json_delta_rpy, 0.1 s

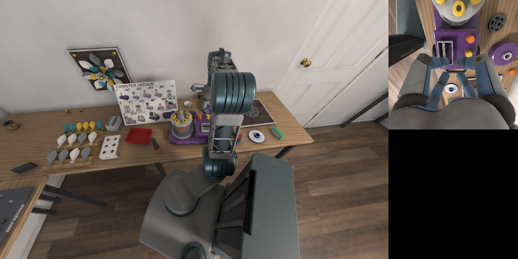R 79 -451 269, 1 1 -100, -39 -92 -1, 33, tips 0 -25 157, 26 0 158, 0 26 158, -26 0 158. Base. Head -69 52. Camera -33 93 778, 22 -57 -79, -93 -36 0

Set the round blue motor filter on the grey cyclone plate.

{"arm": {"position": {"x": -23.7, "y": -8.2, "z": -12.2}}}
